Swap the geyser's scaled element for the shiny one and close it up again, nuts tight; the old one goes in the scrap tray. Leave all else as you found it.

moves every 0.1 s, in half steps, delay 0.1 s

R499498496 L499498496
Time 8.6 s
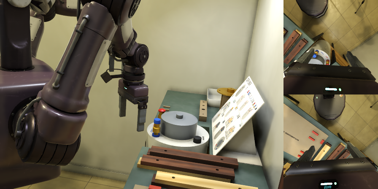C518 R497594465500600500451500587110e485498388 L478580560500600500450500587110e409512529

R499496496 L499496496
R500488498e503490504 L497488496e506490501
R500476498e503478506 L498476498e504478501
R497466496e503466506 L500464498e506466501
R497460496e501460504 L499456496e508460499
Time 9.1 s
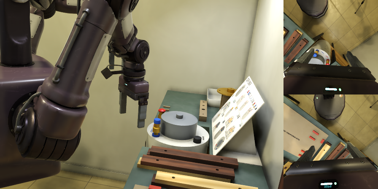C518 R497590465500600500451500587110e485495388 L478577561500600500450501587110e409509529

R499450496e498458502 L497450496e508456497
R499448496e498458502 L497448496e509456495
R500450498e498460502 L499450496e510458497
R500460498e501462506 L499458496e508462499
R500462498e503462506 L499460496e506462501
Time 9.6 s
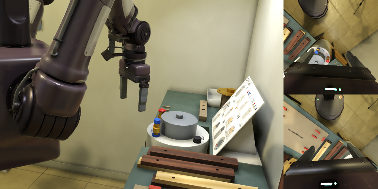C518 R497577465500600500451500587110e484483387 L478563560500600500450500587110e410497528

R497460496e503460504 L500458498e506462501
R497460496e503460504 L499460496e506462501
R499460496e503462504 L497460496e506462501
R499458496e501462504 L497456496e506460499
R500460498e503462506 L499460496e506462499
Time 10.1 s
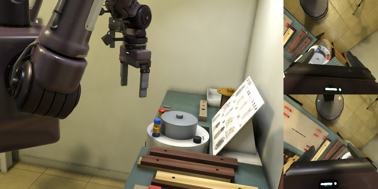C518 R497566465500600500451500587110e484472388 L478552561500600500450501587110e410486528

R500462498e503462506 L499462496e506462501
R499462496e501462506 L499460496e506462501
R497458496e501460504 L499458496e508460499
R497458496e503460504 L497458496e508460499
R499458496e503460504 L497458496e506462501
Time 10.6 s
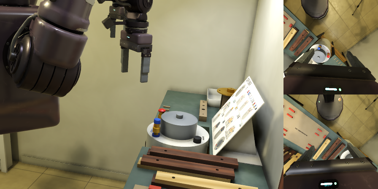C518 R497555465500600500451500587110e484461388 L478541561500600500450501587110e410475528

R499460496e503460506 L499458496e506462501
R499462496e503460506 L499460496e506462501
R499470496e505462509 L499468496e505464505
R500480498e505472509 L499478496e505474505
R498490498
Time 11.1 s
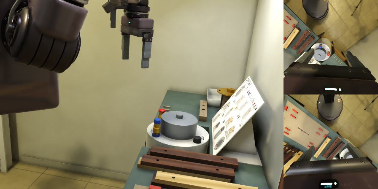C518 R497545465500600500451500587110e485450388 L479531560500600500450501587110e409464529

R497496496
hold
L497496496
hold
hold
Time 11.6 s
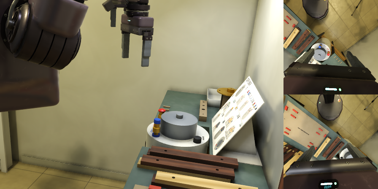C518 R497544465500600500451500587110e485448388 L478531561500600500450501587110e409463529

B501503498
B505509492
B509517486
B512525480
B516532474
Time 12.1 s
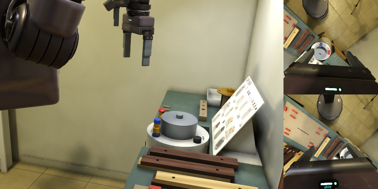C518 R498544467500600500453500588110e484448391 L482531563500600500453500588110e412463533

B520538469
B522543465
B524547462
B526550459
B528553456
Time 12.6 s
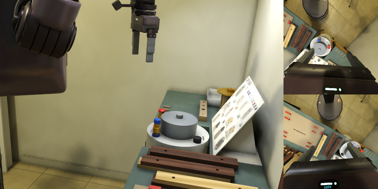C518 R503544483500600500465500594110e479448407 L500531580500600500465501594110e425463557

B529554455
B529554455
B528553456
B527552457
B526549460
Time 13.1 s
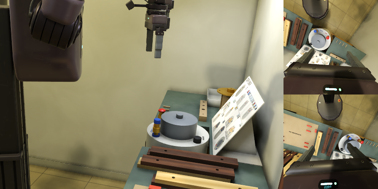C518 R513545501500600500482500598110e476448430 L527531597500600499481501598110e449463587

B524545463
B521540467
B517534472
B514528477
B511521482
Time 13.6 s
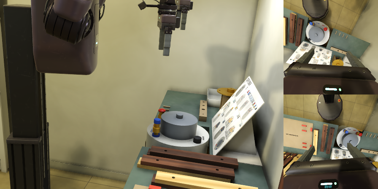C518 R523545513500600500495500600110e477448448 L549531607500600499494501600110e471462608

B507513488
B503506495
B500504498
B499508495
B499516489
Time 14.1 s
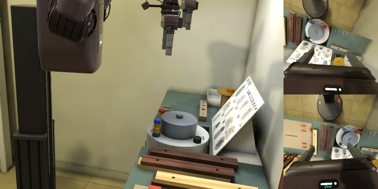C518 R525544515500600500498500600110e477448453 L554531607500600500498500600110e478462613

B499523483
B498530479
B498536475
B498542471
B498546467
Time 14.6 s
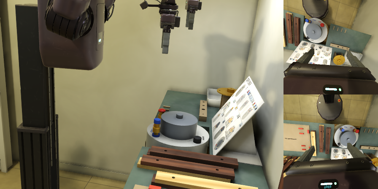C518 R523544524500600500506500600110e472448464 L560531614500600500505500600110e483463623

B498549465
B499552463
B499554461
B498556460
B498556460
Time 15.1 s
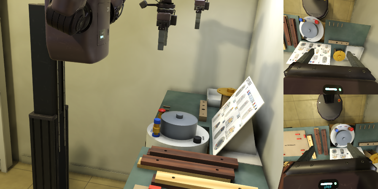C518 R523544539500600500520500598110e464448487 L572531623500600499520500598110e497463643

B498555460
B498554461
B498552463
B499549466
B499544469
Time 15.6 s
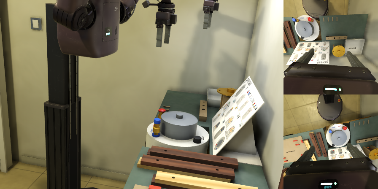C518 R525544556500600500535500594110e458448513 L585531631500600499534501594110e515462662

B498539472
B498534475
B499528479
B499522485
B499515490
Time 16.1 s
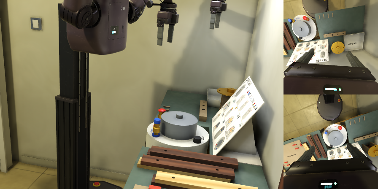C518 R527544566500600499543500590110e457448530 L595531635500600499543501590110e529462673

B499508494
hold
hold
hold
hold
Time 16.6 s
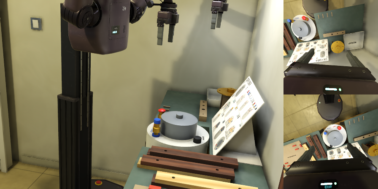C518 R528544567500600500545500589110e457448534 L596531635500600500544500590110e532462675

hold
hold
hold
hold
hold
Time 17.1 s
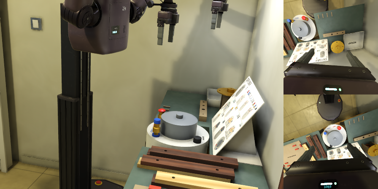C518 R528544567500600499545500589110e457448534 L597531636500600499544501590110e532463675

R478508477500506500500e500508472
R461520455500514500500e495520438
R448528437500520500500e488532415
R438534424500524500500e478542402
R434536419500526500500e471552399 L496498499
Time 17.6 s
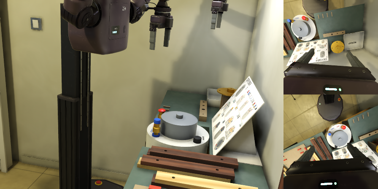C518 R520549556500600500555500584110e455452522 L597531635500600499544501590110e532463675

R434534421500526500500e468564402
R436534422498526500500e457566413
R436536420498526500500e449570425
R436536420498526500500e438566438
R434536421498526500500e431560453
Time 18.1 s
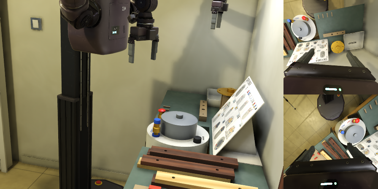C518 R503560534500600500574500567110e442470496 L597531635500600499544501590110e532463675

R434534421498526500500e424562463
R436532424500524500500e425566472
R449528439500520500500e438538493
R463520457498516500500e460516502
R483508480496510501500
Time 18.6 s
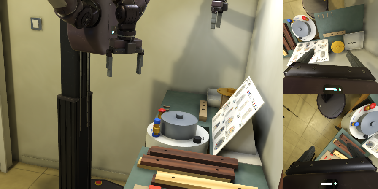C518 R487569514500600500587500550110e421487486 L596531635500600500544500590110e532463675

R495502497
hold
hold
hold
R496498501
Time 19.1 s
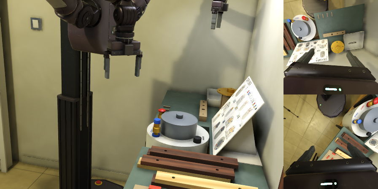C518 R486570513500600499588501547110e419488486 L597531635500600500544500590110e532462675

hold
L499498504498500500500
L501496510496498499500
L503492518493498497500
L501490524492498497500
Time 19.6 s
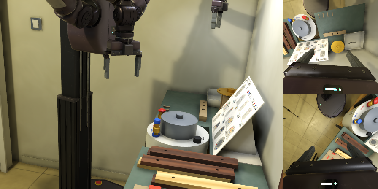C518 R486570512500600499588501547110e418488486 L597531636501600498544502590110e532463677

L502488528490498497500e490504526
L503486532485498496500e486506532
L503488534483498496500e484510541
L503490536481498495500e483516547
L503490536477498493500e479522554
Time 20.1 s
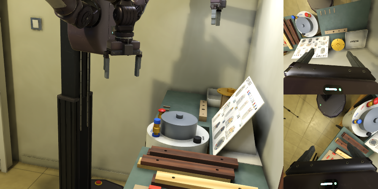C518 R486569513500600499588501547110e418488486 L598528644504599485542512590110e528465687

L501492536475500494500e480528557
L501496532473502494500e480536559
L499500524469502494500e480544559
L496502517467504493500e480554559
L495504507464508491500e484562557
